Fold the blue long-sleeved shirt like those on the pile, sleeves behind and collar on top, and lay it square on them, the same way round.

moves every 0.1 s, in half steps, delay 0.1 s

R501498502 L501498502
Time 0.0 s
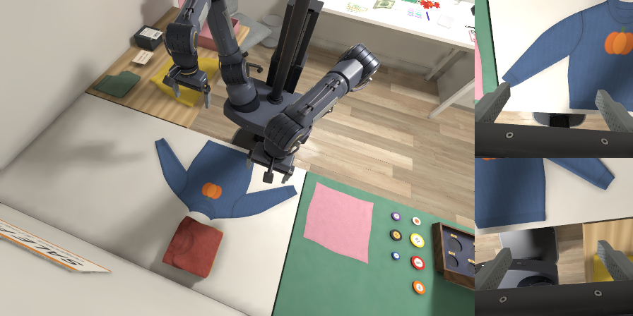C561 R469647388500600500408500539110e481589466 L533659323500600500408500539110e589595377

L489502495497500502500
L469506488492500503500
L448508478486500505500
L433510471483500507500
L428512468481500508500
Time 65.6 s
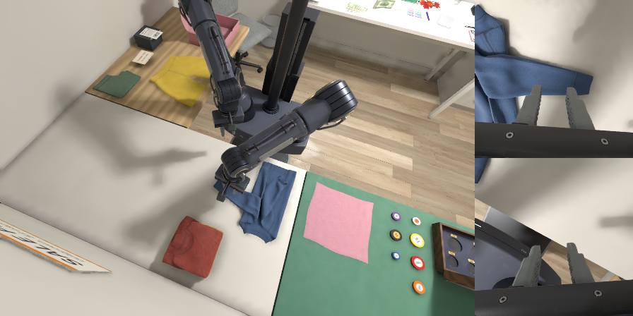C561 R497683380504600501404504471033e473589446 L503694324497600502413496549031e570604353

R417494515504468492500 L470522534498504497500
R416496510504468492500 L472526532498504497500
R413496508505466494500 L473532534498504497500
R417496507504468495500 L475534530499504498500
R432498504502472496500 L480530527
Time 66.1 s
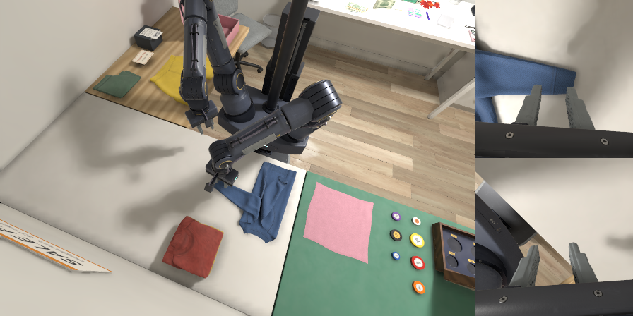C561 R475682382510599507417512445038e473589449 L495701332500600500415500552031e561607354

R451498503503480498503 L487522519500502500500
R477498502503488500500 L495510511
hold
L503498500
R503500500
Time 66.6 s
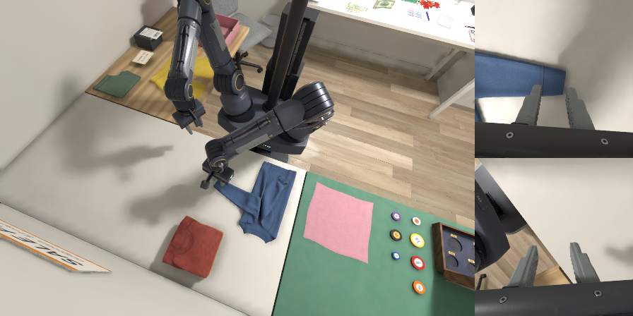C561 R468682383511599509423514438041e472590447 L493704334500600500415500553031e559608354

hold
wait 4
R504498499 L504500502
hold
hold
L503498500
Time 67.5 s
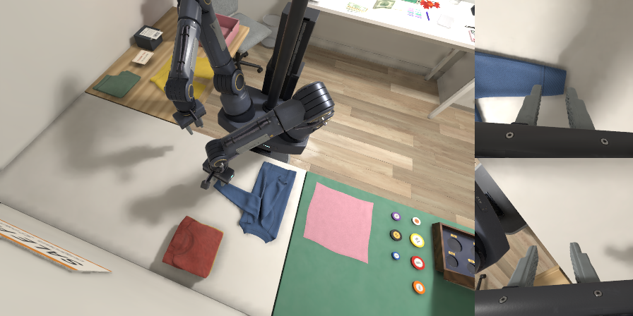C561 R469682382511599509423514438041e472590447 L493705334500600500415500553031e559608354

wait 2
L503506500
L504514502
R503498500 L507524503
L507530503
L506534501
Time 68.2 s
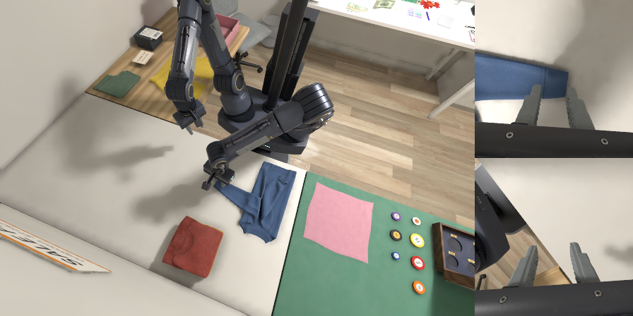C561 R469682382511599509423514438041e472590447 L494709334500600500415500553031e558609354

L503534500
L501528502
L501520502
L503510500
L503504500500500500497
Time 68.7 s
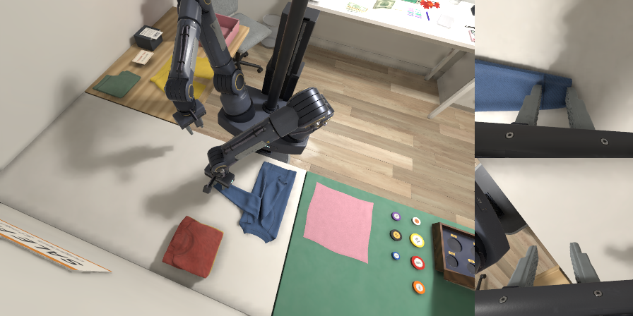C561 R469682382511599509423514438041e472590447 L494715335500600500415500553031e556611352

hold
hold
hold
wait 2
L503504500500500500495
hold
